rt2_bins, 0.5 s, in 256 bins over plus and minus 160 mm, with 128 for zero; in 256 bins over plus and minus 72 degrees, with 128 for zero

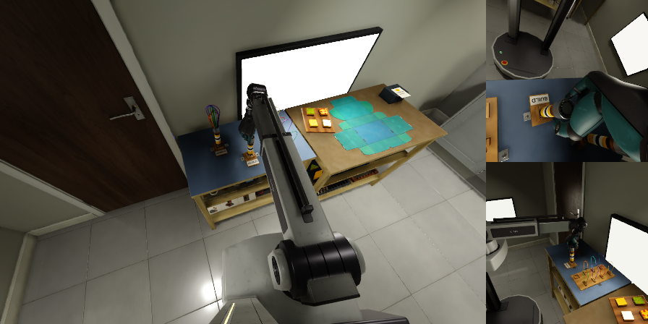R 637 76 176, 18 -8 -98, -86 47 -20, 26, tips 15 16 122, 16 79 123, 6 36 86, -9 31 78, -18 32 70. Base. Camera 24 166 892, 55 -4 -84, -8 -100 0

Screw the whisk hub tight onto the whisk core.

0 128 128 128 128 128 164 185 128 128 128 128 128 128 128 128 128 128 128 128 128 128 128 128 128 128
